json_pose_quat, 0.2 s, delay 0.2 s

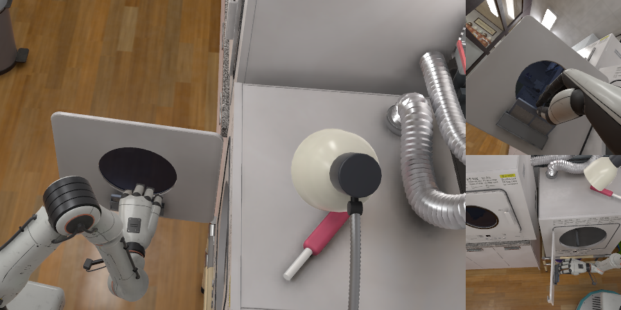R 280 495 798, -12 81 -57, -9 57 82, 0, tips 21 58 176, 30 74 178, 6 72 177, -18 74 173, -39 76 155. Camera 637 -673 2492, -5 64 -77, 98 19 9
{"arm": {"position": [0.280, 0.495, 0.798], "rotation": [0.036, 0.067, -0.885, -0.460], "gripper": 0.000, "thumb": [0.021, 0.058, 0.176], "index": [0.030, 0.074, 0.178], "middle": [0.006, 0.072, 0.177], "ring": [-0.018, 0.074, 0.173], "little": [-0.039, 0.076, 0.155]}}

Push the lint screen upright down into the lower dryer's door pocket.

{"arm": {"position": [0.278, 0.505, 0.797], "rotation": [0.029, 0.052, -0.886, -0.459], "gripper": 0.001, "thumb": [0.021, 0.061, 0.175], "index": [0.030, 0.071, 0.177], "middle": [0.005, 0.072, 0.177], "ring": [-0.018, 0.074, 0.172]}}
